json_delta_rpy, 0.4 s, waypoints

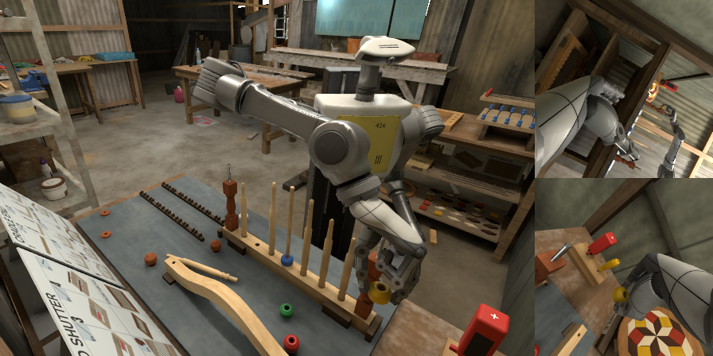R 735 -198 1028, 30 -18 -94, 51 86 0, 16, tips 15 29 134, 16 73 135, 7 49 67, -11 46 60. L 259 138 635, 32 -56 77, -84 22 50, 104, tips 9 10 133, 25 -112 135, 6 -113 135, -11 -113 131. Base. Camera 1028 -398 1395, -87 6 -49, 6 100 2

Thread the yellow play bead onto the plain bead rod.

{"right": {"position": {"x": -26.9, "y": 46.1, "z": 52.6}, "rotation": {"roll": 0.1, "pitch": 0.3, "yaw": 11.9}, "grip": 0.01, "thumb": {"thumb_x": 0.0, "thumb_y": 12.0, "thumb_z": -3.0}, "index": {"index_x": 1.2, "index_y": -11.6, "index_z": -2.9}, "middle": {"middle_x": 0.0, "middle_y": -0.8, "middle_z": 0.6}, "ring": {"ring_x": 0.0, "ring_y": 0.0, "ring_z": -0.1}}, "left": {"position": {"x": -0.1, "y": -0.1, "z": 0.0}, "rotation": {"roll": 0.0, "pitch": 0.1, "yaw": 0.0}}, "base": {"forward": -0.3, "left": -0.1, "turn_left": 0.0}}
